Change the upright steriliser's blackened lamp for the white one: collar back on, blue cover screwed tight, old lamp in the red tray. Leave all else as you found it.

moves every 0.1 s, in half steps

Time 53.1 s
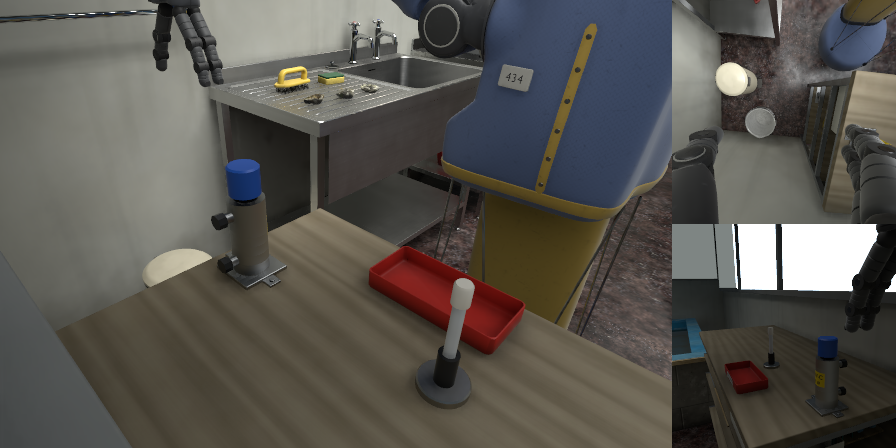C531 R425544478500600501575501434152t500408677i515590678m485590678e477439573

R504496501
B501504504
B502516516
B503530531
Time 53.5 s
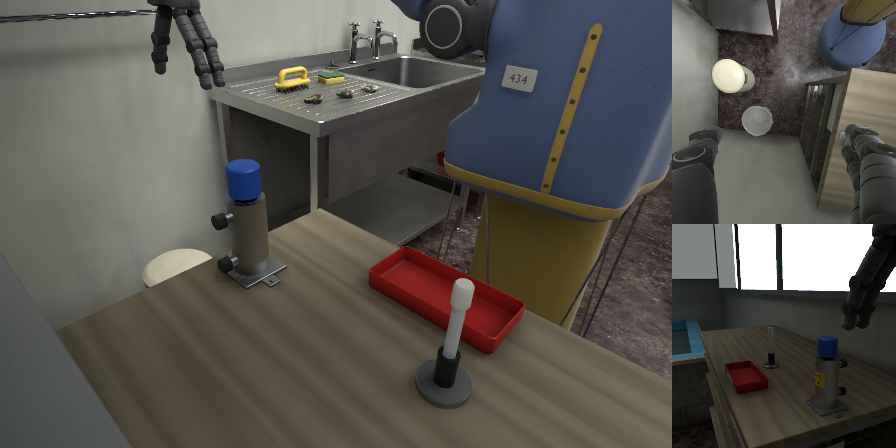C531 R428545469500600500577500437152t500408677i515590678m485590678e477439567

B503543543
B504552553
B504557558
R499498504 B504556556
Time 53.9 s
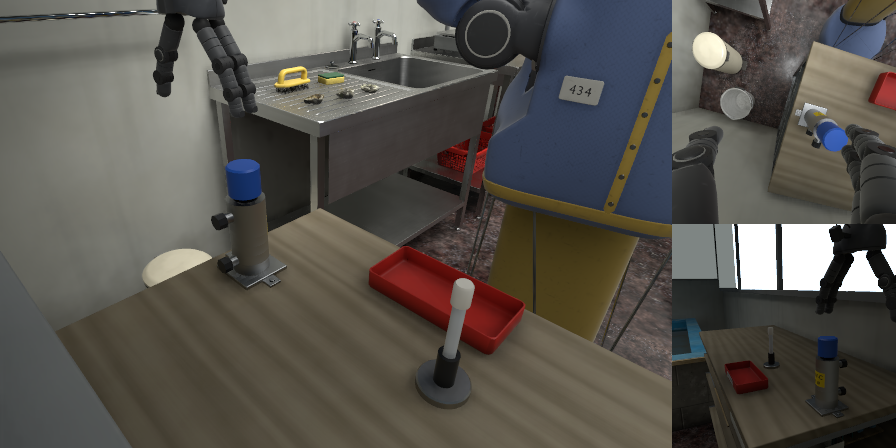C531 R450544420500600501586501450152t500408677i515590678m485590678e482438529

B504551551
B503541542
B503528529
B502513514
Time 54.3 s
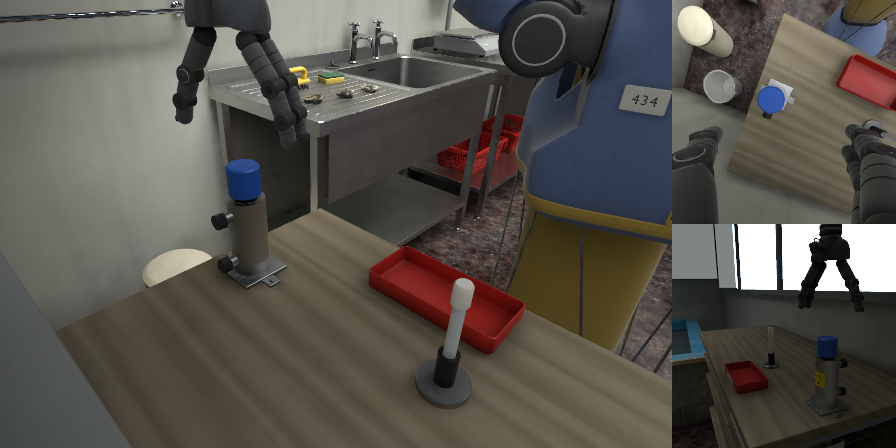C531 R469544391499600501591501459152t500408677i515590678m485590678e490439499

hold
R499500504
hold
hold
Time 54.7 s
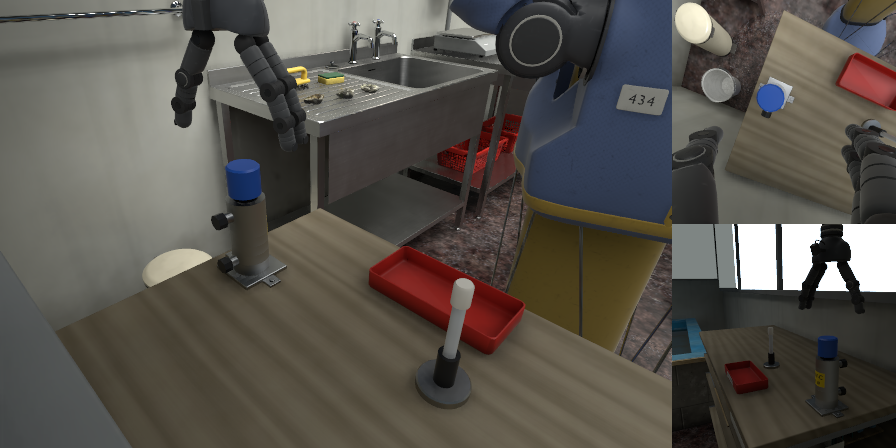C531 R468545391500600500591500459152t500408677i515590678m485590678e490439497

hold
hold
hold
R500498506500518500500t500503500i500497500m500497500e513484500
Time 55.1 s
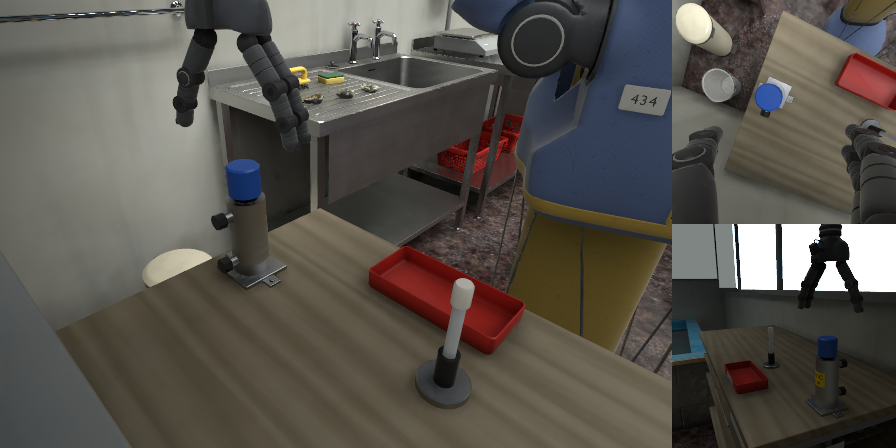C531 R469545391500600501591500458152t500408677i515590678m485590678e490439497

R501498510499538498500t500512500i500489500m500489500e533460497
R501498516499560498500i500489500m500489500e528470507
R500500523500580500500t500510499i500490499m500490499e503504520
R496502527500592500500t500507499i500490499m500490499
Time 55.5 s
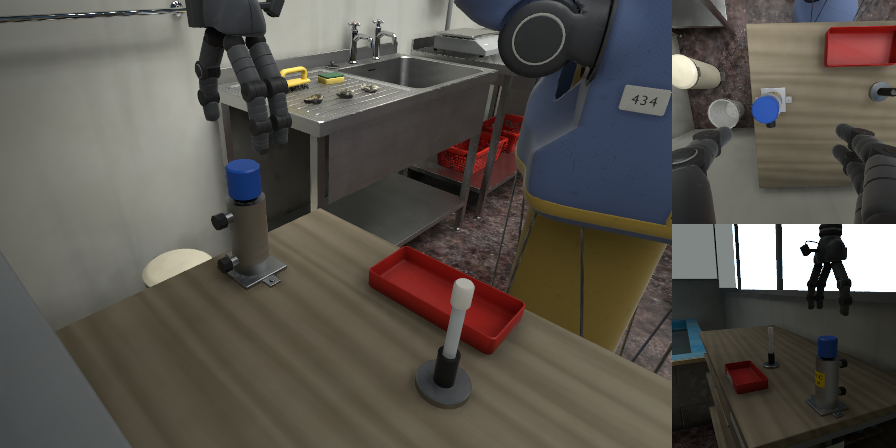C531 R468545395500600500559500419131t500422677i515576678m485576678e495434499

R495504527500598500500t500507500i500489500m500489500
R497504528500600500500t500506500i500488500m500488500
R499504528500600500500t500506500i500489500m500489500
R500510525503596501500t500507500i500495500m500495500
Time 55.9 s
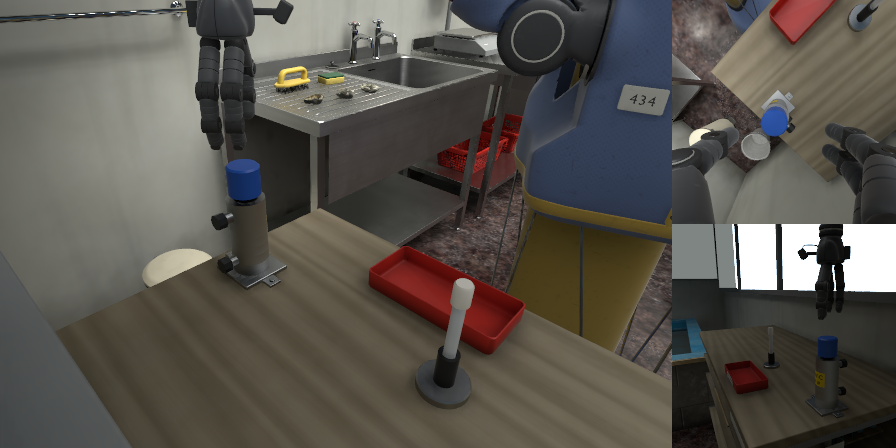C531 R466547401500600499488499401109t500430677i515562678m485562678e492442507

R500522523502592499500t500508500i500496500m500496500e486526515
R498548520502584499500t500501500i500498500m500498500e502500506
R498576520500572500500t500504501i500492500m500492500e505492496
R503584514500546500500t500503500i500499500m500499500e490512495
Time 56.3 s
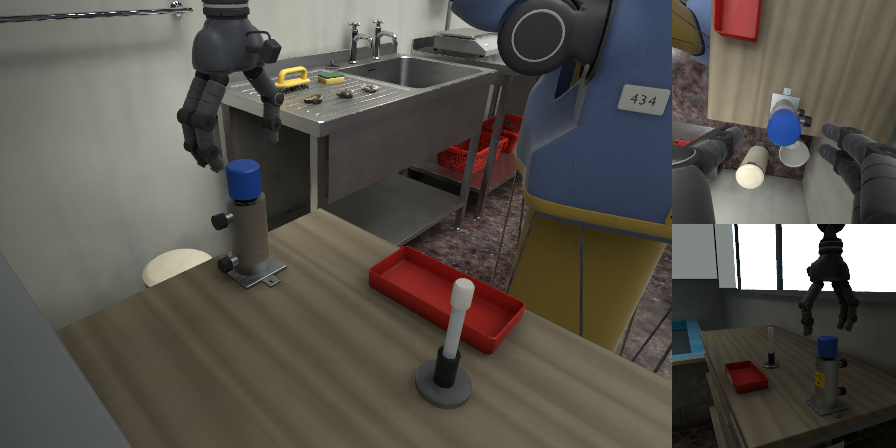C531 R466560405500600500436500424099t500436677i515557678m485557678e491443508

R502572506500518500500t500505500i500498500m500498500
R501554502i500503500m500503500
R503532501t500501500
R504512501
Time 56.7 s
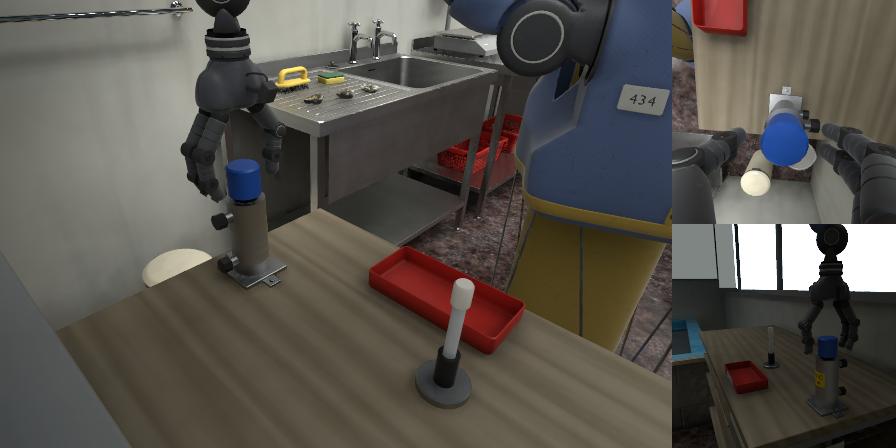C531 R465570405501600501433501426097t500439677i515559678m485559678e487448507

R504502501
R504498501
hold
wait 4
R504494501
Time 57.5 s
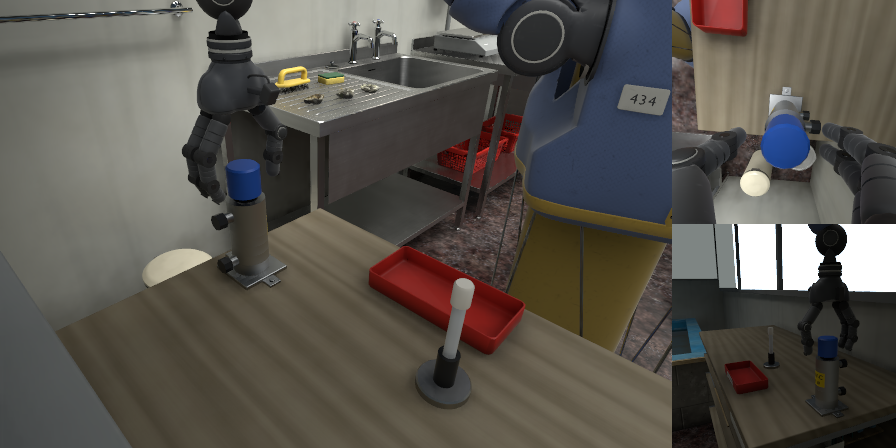C531 R466571405500600500433501426098t500439677i515559678m485559678e487448507

R506494500
hold
hold
R503496501
Rt500504500i500496500m500496500
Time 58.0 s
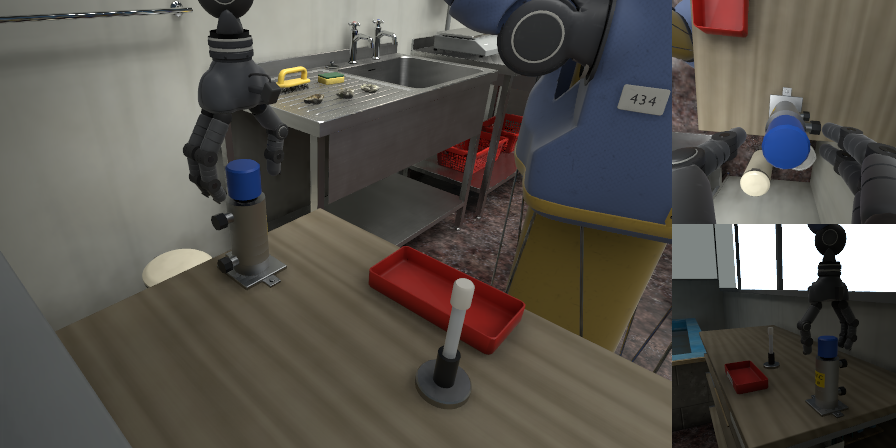C531 R466570405500600500433501426097t500439677i515559678m485559678e487448507

R504492499t500512500i500488500m500488500
R505488496i500488500m500488500
Rt500508500i500488500m500488500
Rt500509500i500488500m500488500
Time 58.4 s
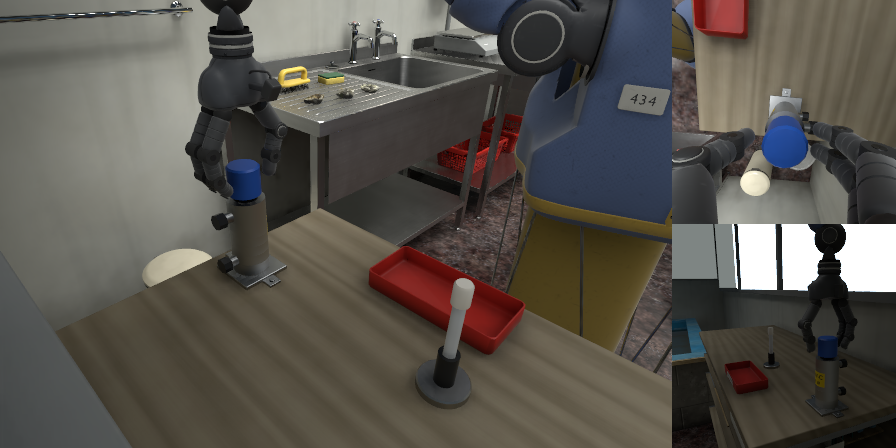C531 R466569405500600500433501426072t500451677i515545678m485545678e487448507

Rt500511500i500488500m500488500
Rt500512500i500488500m500488500
Rt500512500i500489500m500489500
Rt500503499i500498500m500498500
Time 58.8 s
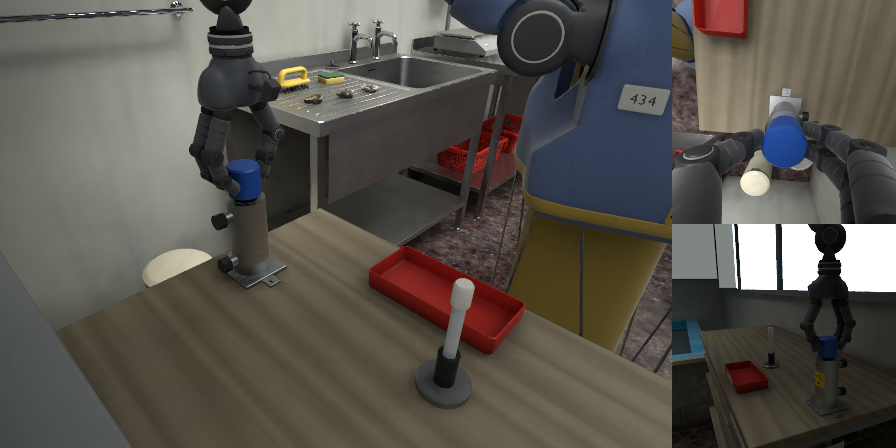C531 R466569405500600500433501426047t500464677i515533678m485533678e487448507

Rt500508497i500494498m500494498
Rt500517494i500488496m500487496
Rt500523493i500483495m500482495
hold
Rt500523493i500482495m500481495
hold
Rt500522493
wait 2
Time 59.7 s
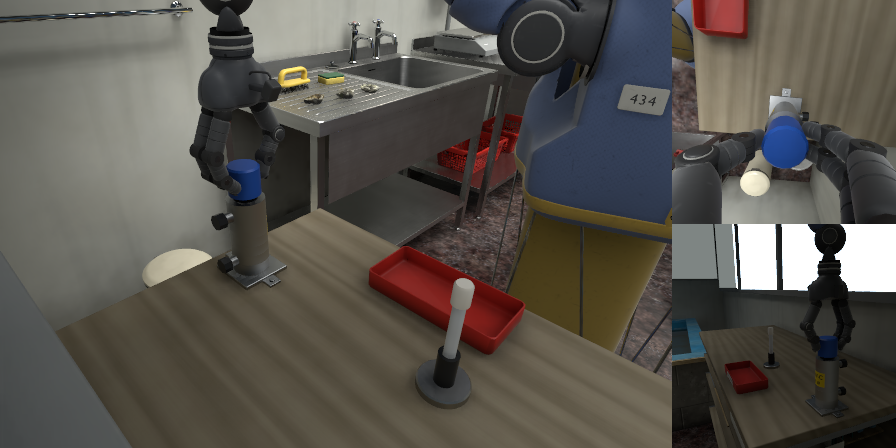C531 R466570405500600500433500426044t500466676i515532677m485533678e487448507

R503494501500490500500
R503494501498478501500
R503494501498460501500
R503494501501442502500
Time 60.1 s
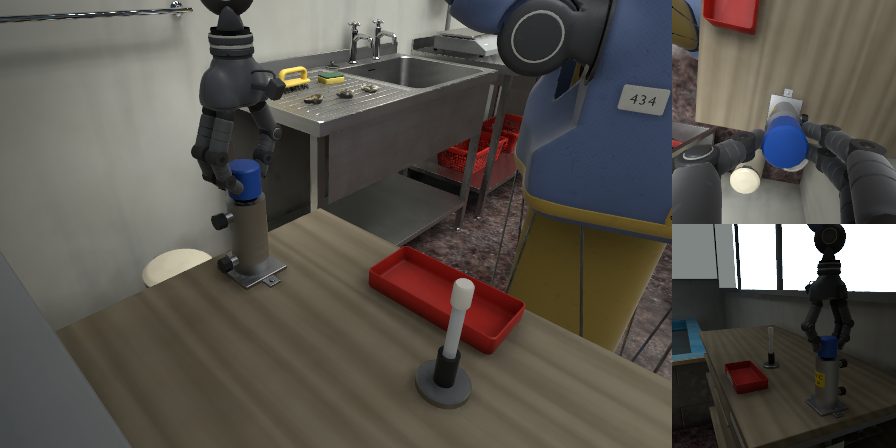C531 R466570405500600500446500416044t500466676i515532677m485532678e488447507

R502494499501424502500e510478486
R504494499500412500500
R504494499498404501500
R502494499498402501500e512480492
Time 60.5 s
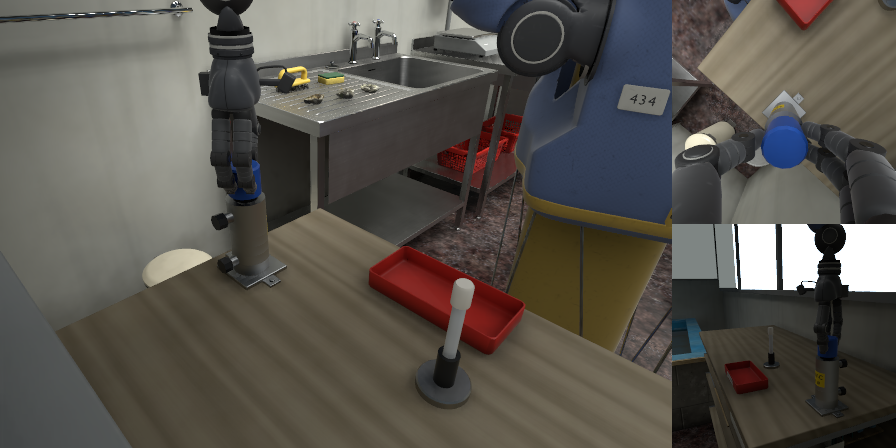C531 R466569405500600500505500400044t500465676i515531677m485532678e490442505

R504494499498404501500
R504494499498404501500
R504494499498404501500e513478489
R504494499498404501500
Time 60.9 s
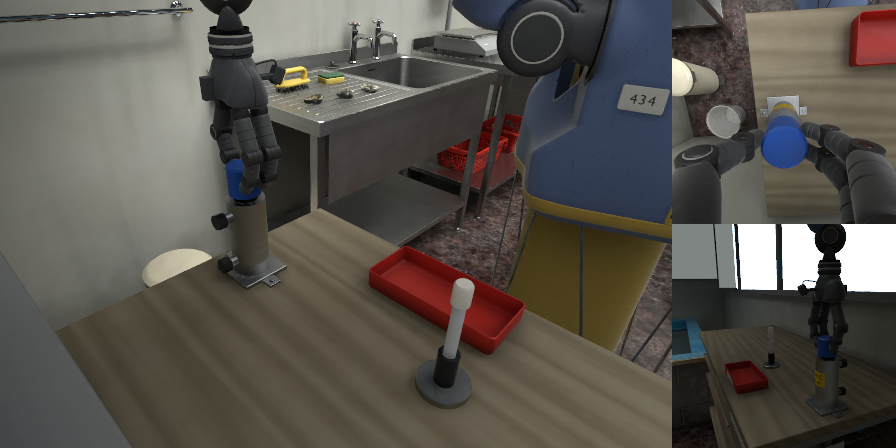C531 R466569405500600500570500428044t500465676i515531677m485531678e494436502

R506494498498404501500
R506496498498402501500
R506496498498402501500e516478484
R506494498499404498500
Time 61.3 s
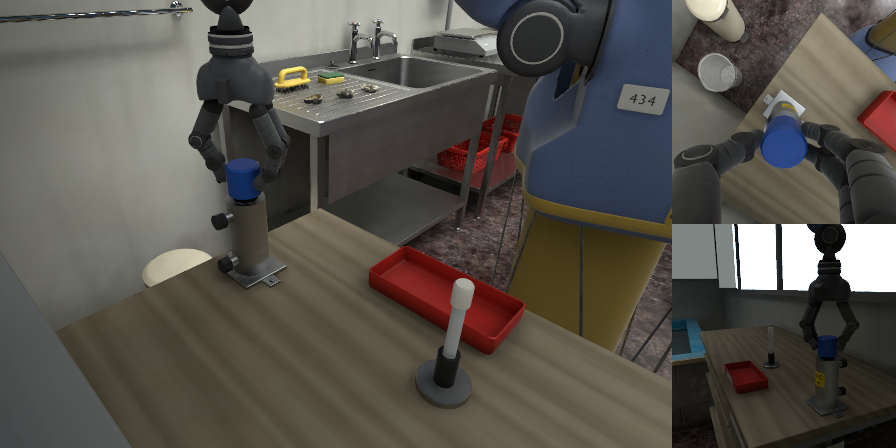C531 R466569405499600500600501493044t500464676i515531677m485531678e498431499

R506496498499404498500
R508496497498404501500
R508496499498404501500e514480485
R508496499497404499500e516478480
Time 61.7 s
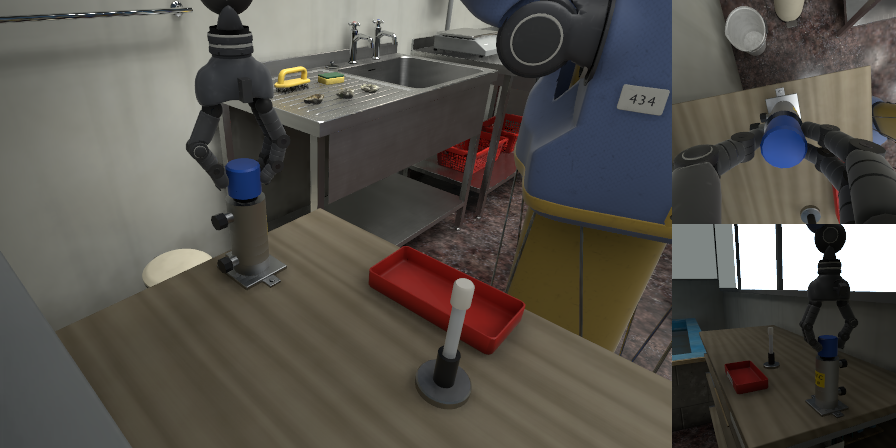C531 R466569405499600500580500560044t500464676i515531677m485531678e502425495

R508496499499402498500e514480478
R508496499500402500500e512482479
R508496499500400500500e514482478
R509496501499400498500e516482478
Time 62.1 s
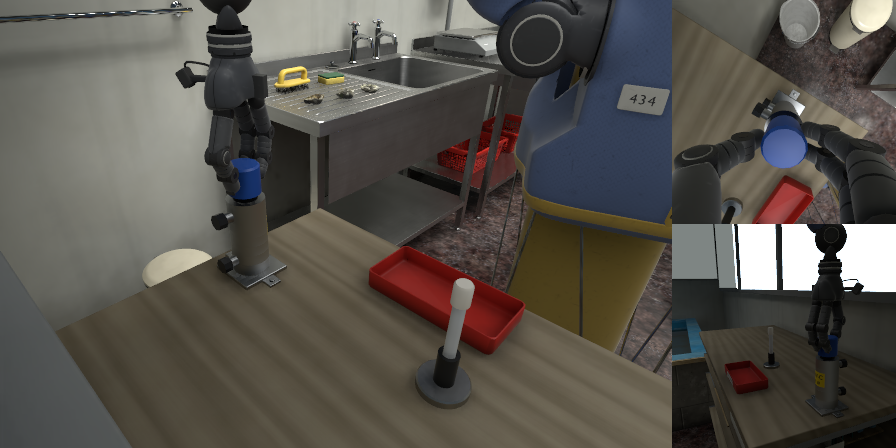C531 R465569405499600501519500598044t500465676i515531677m485531678e506420490

R509496501499400498500e515482476
R509496501497398499500e515482476
R509496501498400501500
R510496503500406500500e507490483
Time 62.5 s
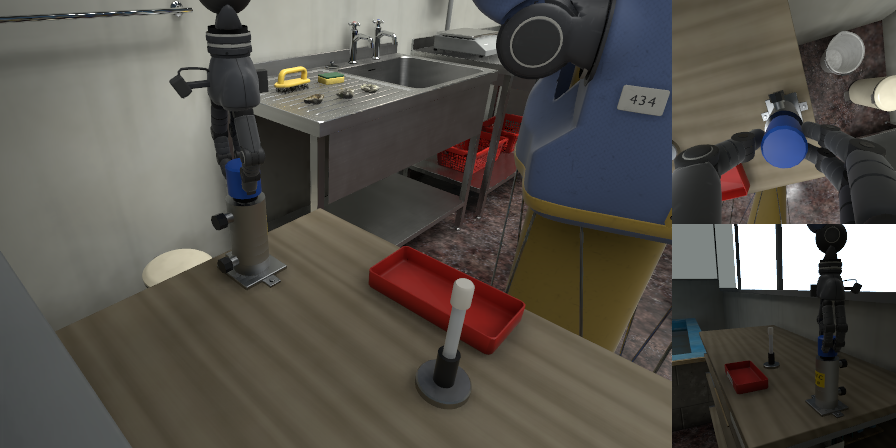C531 R466569404500600500446500584044t500465676i515531677m485532678e511415484

R510496503500424500500e484514510
R508496504499446498500e468532530
R508496504499474498500
hold
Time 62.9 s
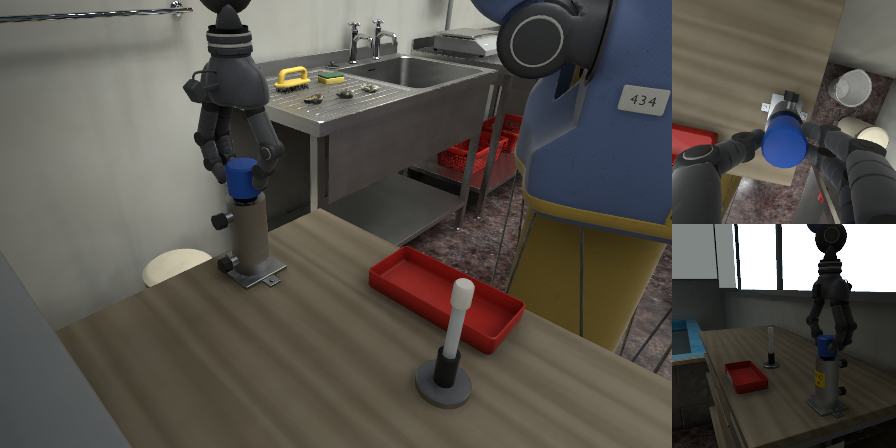C531 R466569404500600500417500555044t500465676i515531677m485532678e508417487

R508496504500500500500
hold
hold
R503496501500500500500
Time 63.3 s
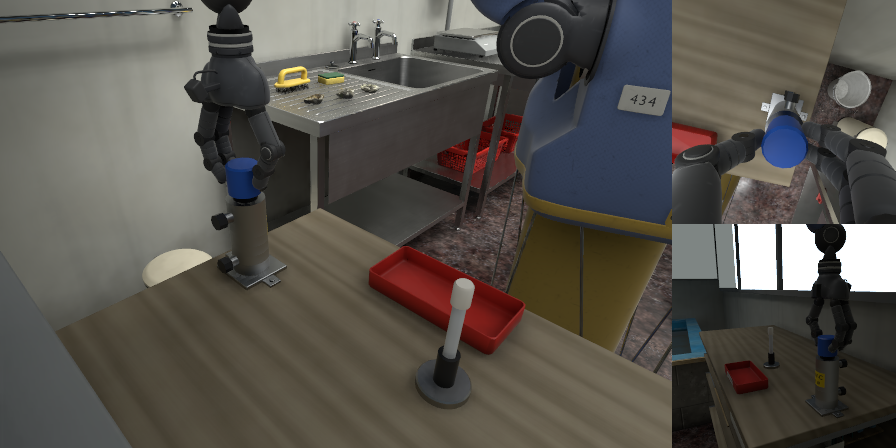C531 R466569404499600500416500555044t500465676i515532677m485532678e509417487

hold
hold
hold
R503498501500500500500
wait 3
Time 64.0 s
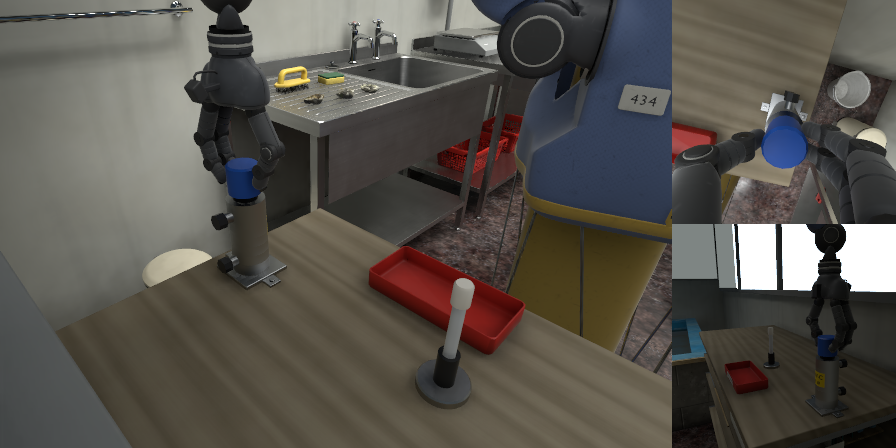C531 R466569404499600500416499555044t500465676i515531677m485532678e508417487

R505496502500502500500t500519495i500485497m500484496e486514509
R507496502499504498500t500508499i500494499m500493499e479522520
R507496502499506498500t500499500i500501500m500501500e476526521
R507496502500512500500t500498500i500501500m500502500e472532524
